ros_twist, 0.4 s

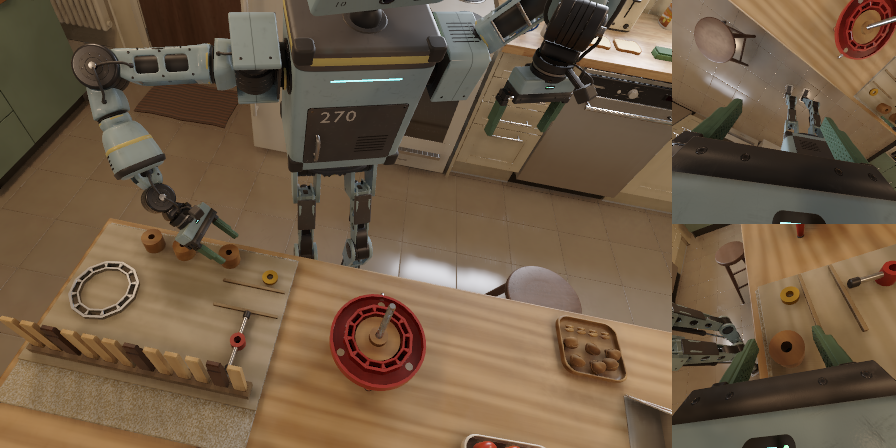R 276 -367 76, 33 69 -65, 90 -43 1, 76. L 352 251 495, 0 0 -100, 0 -100 0, 110. Base. Camera 909 -281 986, -58 19 -79, 20 98 9

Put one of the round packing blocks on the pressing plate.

right_twist: {linear: {x: -0.001, y: 0.003, z: -0.079}, angular: {x: 0.00, y: 0.00, z: 0.00}}
right_gripper: {position: 0.076}
left_twist: {linear: {x: 0.000, y: 0.000, z: 0.000}, angular: {x: 0.00, y: 0.00, z: 0.00}}
left_gripper: {position: 0.110}
cmd_vel: {linear: {x: 0.000, y: 0.000}, angular: {z: 0.000}}
